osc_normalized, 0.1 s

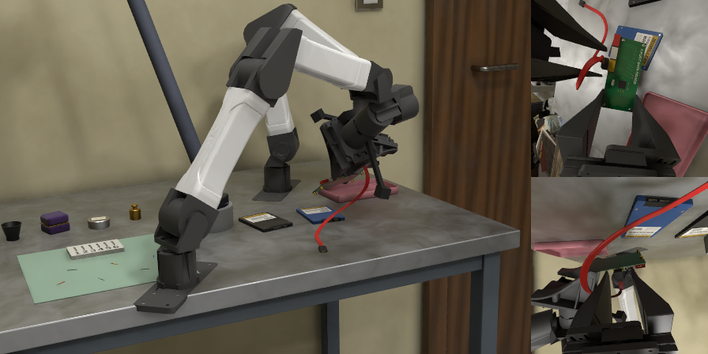R 249 135 85, -59 58 -57, -64 -76 -10, 36. L 252 197 69, 12 -62 -77, -60 57 -55, 49. Camera 544 -1372 457, -28 93 -24, 96 28 -4

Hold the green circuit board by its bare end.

[0.035, -0.035, 0.038, 0.002, -0.010, 0.000, -0.04, 0.010, 0.000, -0.001, -0.001, 0.011, 0.017, -0.04]
